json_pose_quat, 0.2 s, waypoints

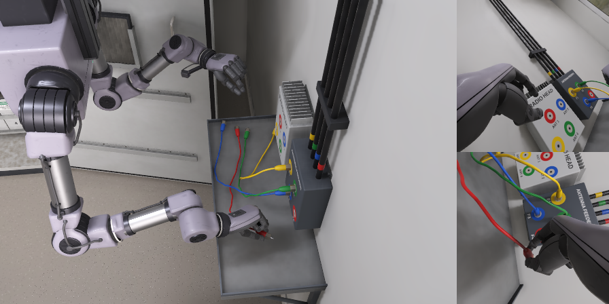R 514 -344 108, 61 -27 -74, 66 69 30, 3, tips 13 33 124, 21 57 126, 5 45 63, -12 43 56, -28 40 51. L 491 60 276, 58 -60 -55, -34 43 -83, 13, tips 15 -27 125, 22 -66 125, 5 -44 74, -11 -40 66, -27 -37 60. Base. Camera 379 -912 1211, 4 62 -79, 100 -9 -1
{"right": {"position": [0.514, -0.344, 0.108], "rotation": [0.361, 0.395, 0.845, 0.007], "gripper": 0.003, "thumb": [0.013, 0.033, 0.124], "index": [0.021, 0.057, 0.126], "middle": [0.005, 0.045, 0.063], "ring": [-0.012, 0.043, 0.056], "little": [-0.028, 0.040, 0.051]}, "left": {"position": [0.491, 0.060, 0.276], "rotation": [0.188, -0.307, 0.825, -0.435], "gripper": 0.013, "thumb": [0.015, -0.027, 0.125], "index": [0.022, -0.066, 0.125], "middle": [0.005, -0.044, 0.074], "ring": [-0.011, -0.040, 0.066], "little": [-0.027, -0.037, 0.060]}, "base": [0.000, 0.000, 0.000]}

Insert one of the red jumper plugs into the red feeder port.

{"right": {"position": [0.526, -0.325, 0.118], "rotation": [0.368, 0.302, 0.877, 0.070], "gripper": 0.000, "thumb": [0.019, 0.058, 0.114], "index": [0.019, 0.032, 0.114], "middle": [0.005, 0.044, 0.063], "little": [-0.027, 0.040, 0.051]}, "left": {"little": [-0.027, -0.037, 0.059]}}
